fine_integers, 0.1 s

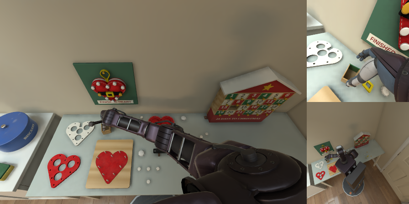R 577 47 863, 5 34 -94, 99 -16 -1, 70, tips 13 -2 105, 20 81 105, 5 81 105, -8 34 55, -18 33 50. Base. Head -26 52. Camera 119 -34 1522, 56 -27 -79, -44 -90 0
57710,4691,86275,-22026,-18663,-3792,7024,1271,-230,10473,1990,8052,10539,489,8057,10514,-845,3373,5543,-1802,3289,5015,0,0,0,-4514,9016

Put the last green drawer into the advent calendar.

57737,4774,85904,-22041,-18698,-3827,7069,1276,-225,10475,1987,8070,10536,491,8040,10513,-848,3379,5538,-1784,3289,5017,-10,-17,1,-4488,9007
